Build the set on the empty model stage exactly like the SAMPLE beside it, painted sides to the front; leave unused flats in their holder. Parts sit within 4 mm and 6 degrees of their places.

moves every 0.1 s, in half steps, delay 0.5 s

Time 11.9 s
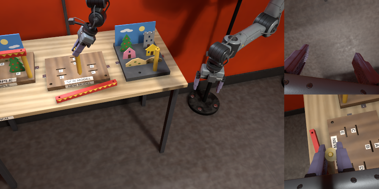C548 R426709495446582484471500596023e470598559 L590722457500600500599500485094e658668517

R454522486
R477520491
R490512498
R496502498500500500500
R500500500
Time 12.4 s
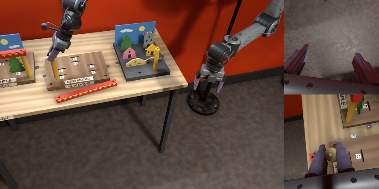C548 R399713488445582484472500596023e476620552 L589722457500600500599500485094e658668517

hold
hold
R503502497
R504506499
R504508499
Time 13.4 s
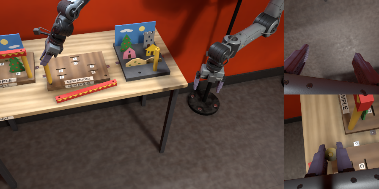C548 R395718487445582484471500596023e478624547 L590722457500600500599500485094e658668517

R500512500
R503518500
R504524502
R508528504
R514528504
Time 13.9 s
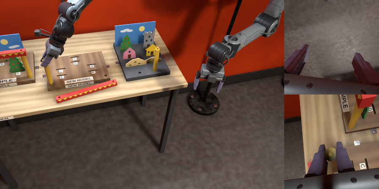C548 R395719487445582484471500596023e479625546 L589722457500600500599500485094e658668517

hold
hold
R510504502
R503486500500500500500
R496480498
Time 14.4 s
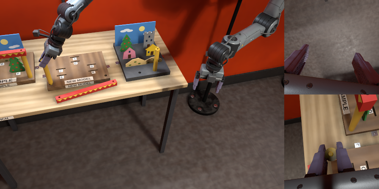C548 R393720486444581483472500596023e479626545 L589722457500600500599500485094e658668517

hold
hold
hold
hold
hold
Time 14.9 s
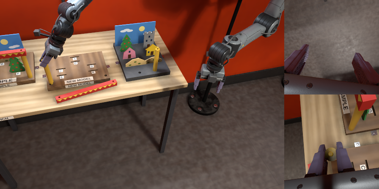C548 R393717486444581483472500596023e478625546 L590722457500600500599500485094e658668517

R501500502500500503500
R503500503
R504498505498500504500
R504498502498500504500
hold
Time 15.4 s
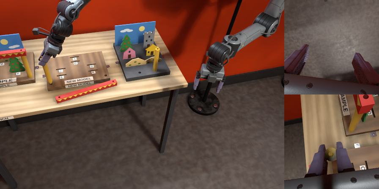C548 R393717486444581483472500596023e478624546 L589722457500600500599500485094e658668517

hold
hold
hold
R501506502
R501510502
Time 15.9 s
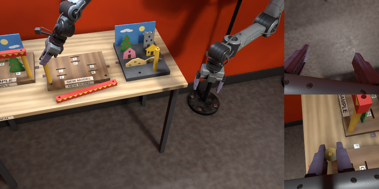C548 R394717487441579483472500596023e478624549 L590722457500600500599500485094e658668517

R500510500
R499508498
R499508498
R500508500
R500510500
R500514500
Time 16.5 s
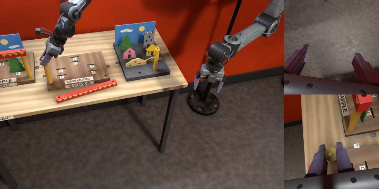C548 R394718487441579483472500596023e478625548 L590722457500600500599500485094e658668517

R501514502
R500510500
R498506501
hold
hold
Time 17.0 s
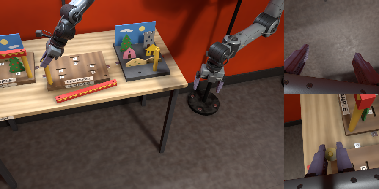C548 R394721487441579483472500596023e479627546 L590722457500600500599500485094e658668517

hold
R500502500500500500527
hold
hold
hold
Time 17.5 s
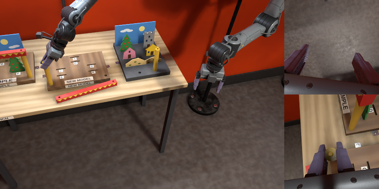C548 R394723487441579483472500596023e480628546 L590722457500600500599500485094e658668517

hold
R500498500
R500488500
R500472500
R500454500
R500444500
R511448504
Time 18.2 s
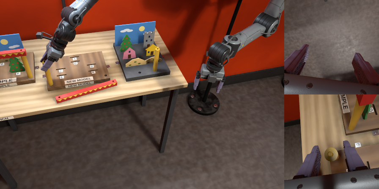C548 R394723487441579483472500596050e480628546 L590722457500600500599500485094e658668517

R533464508
R558480516
R583490521500500497500
R596494524502500493500
R599496524502500490500
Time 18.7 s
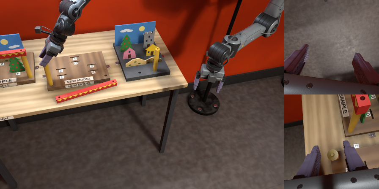C548 R394712487441579483472500596050e475619553 L589722457500600500599500485094e658668517

R597496525504500486500
R597498525506500485500
R596498527506500485500
R593500526506500482500
R590498526507500481500
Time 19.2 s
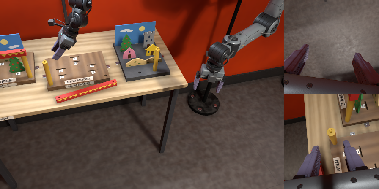C548 R415708492444581483472500596050e470599559 L590722457500600500599500485094e658668517

R590498523504500481500
R590498523504500481500
R589498525507500481500e503474485
R589498525507500481500
R590498523506500479500
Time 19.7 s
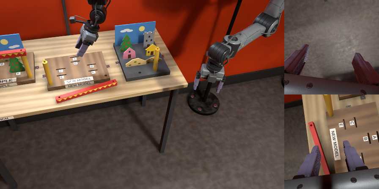C548 R442707499456589487472500596050e469582552 L590722457500600500599500485094e658668517

R590500523504500481500
R590500523506500482500
R593500523506500482500
R593500523506500482500
R594502525504500483500
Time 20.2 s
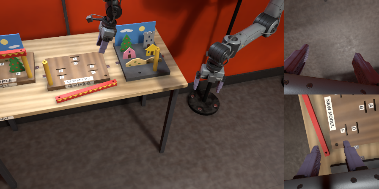C548 R467706506473596492472500596050e470575549 L590722457500600500599500485094e658668517

R597504525506500485500
R597506525504500486500
R600506525504500489500
R600508528504500492500
R599512527
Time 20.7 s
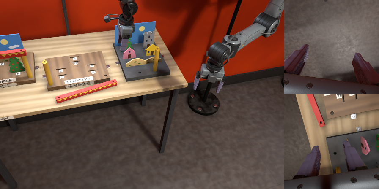C548 R493706513490599497472500596050e469579551 L590722457500600500599500485094e658668517

R589516522
R575518518
R550530513
R521546506
R505560503
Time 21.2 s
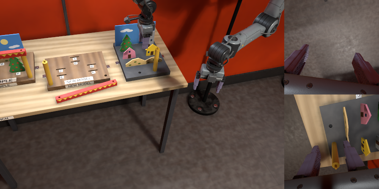C548 R521708520500600500472500596050e472603562 L590722457500600500599500485094e658668517

R498572501e523532528
R500568500
R500548500
R500528500
hold
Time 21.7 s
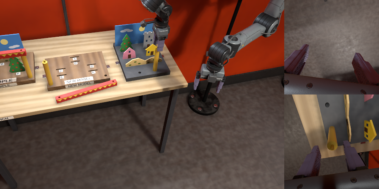C548 R535717523500600501471500596050e480624568 L590722457500600500599500485094e658668517

hold
hold
hold
R500500500500500500460
R500500500500500500460
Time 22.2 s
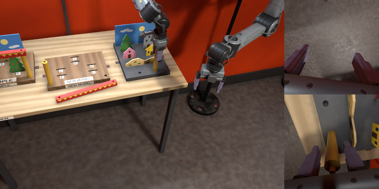C548 R535731524500600501472499596050e484629572 L590722457500600500599500485094e658668517

R500500500500500500460
hold
hold
R500500500500500500460
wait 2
R500496500
R500482500
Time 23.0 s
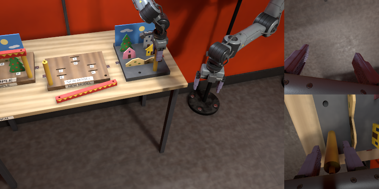C548 R535731524500600500472500596033e484629572 L590722457500600500599500485094e658668517

R497466500
R486460496
R474462494
R446468488
R419474482
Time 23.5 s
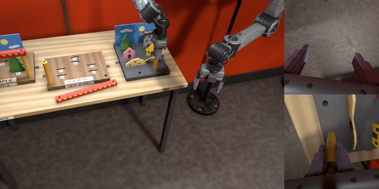C548 R535730524500600501471499596023e483628572 L590722457500600500599500485094e658668517

R403480478
R400486477
R400492477
R400496477
R398498476
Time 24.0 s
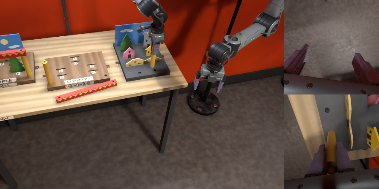C548 R526720522500600500472500596023e475614567 L590722457500600500599500485094e658668517

R397502477
R398508479
R401514479
R412518480
R427522485
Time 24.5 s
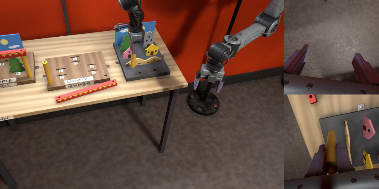C548 R498717515500600501472499596023e469591557 L590722457500600500599500485094e658668517

R453524490
R476524494
R492514496
hold
R498500501
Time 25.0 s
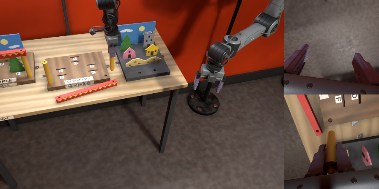C548 R472721509500600500472500596023e470597559 L589722457500600500599500485094e658668517

hold
R500502500
R500506500
R503512500
R503512500
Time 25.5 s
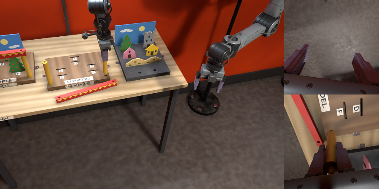C548 R467725508500600500472500596023e472603561 L590722457500600500599500485094e658668517

R500508500
R499506498
R500508500
R500510500
R500512500
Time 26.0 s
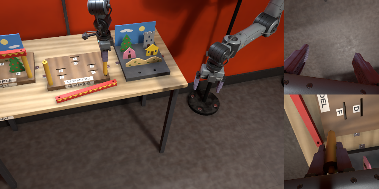C548 R467727509500600501472499596023e472606562 L590722457500600500599500485094e658668517

R500512500
R500512500
hold
hold
R500502500500498500527
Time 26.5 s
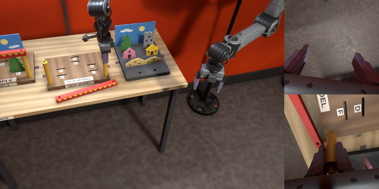C548 R467729508500600500472500596023e473609562 L590722457500600500599500485094e658668517

hold
hold
hold
hold
hold
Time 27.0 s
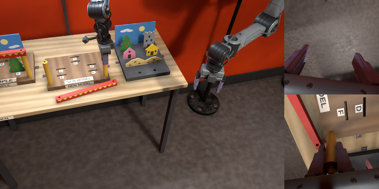C548 R467731508500600501471500596023e474611562 L589722457500600500599500485094e658668517

R500496500
R500480500
R500462500
R496442501
R499428498
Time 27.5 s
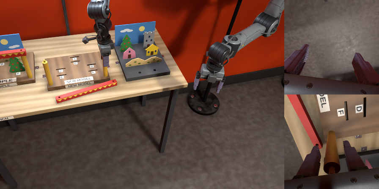C548 R467731508500600501471500596050e474611562 L590722457500600500599500485094e658668517

R506432500
R514446504499500498480
R535462517
R560476531500502500500
R580492539
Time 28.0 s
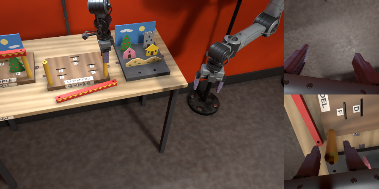C548 R466721509500600500471500596050e470593558 L590722457500600500599500485094e658668517

R591508543
R593524545
R590536545
R586546543
R585552541
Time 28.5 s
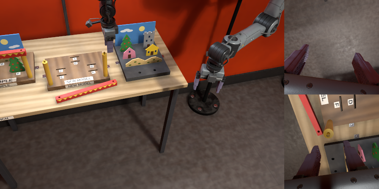C548 R477709513500600500472500596042e470573548 L589722457500600500599500485094e658668517

R586554540
R583552540
R585550541
R585548541
R576546538
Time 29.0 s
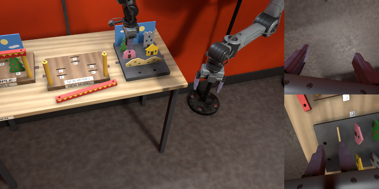C548 R502718525500600500472500596030e469589557 L589722457500600500599500485094e658668517

R564548530
R542552519
R519556510
R504550502
R499538498
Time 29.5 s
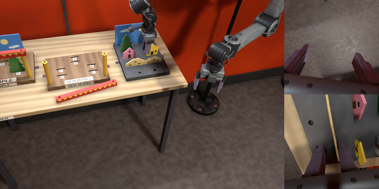C548 R525732536500600500471500596030e477614571 L590722457500600500599500485094e658668517

R500522500
hold
hold
hold
hold
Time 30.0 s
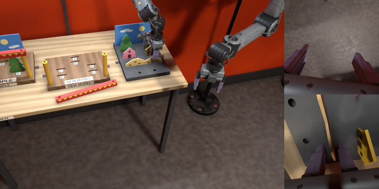C548 R533747540500600500471500596030e484627577 L590722457500600500599500485094e658668517

R500500500500498500470
hold
hold
hold
hold
hold
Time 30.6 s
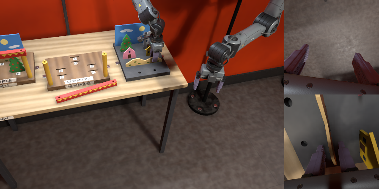C548 R533748540500600500471500596030e485627577 L590722457500600500599500485094e658668517

hold
R500486500
R498470501
R490464498
R481464496
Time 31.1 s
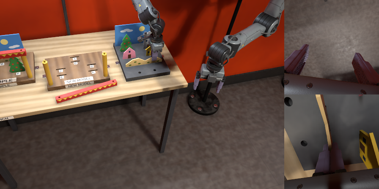C548 R533748540500600500471500596005e485627577 L590722457500600500599500485094e658668517

R455468491
R427474485
R409480482
R403484485
R402486489
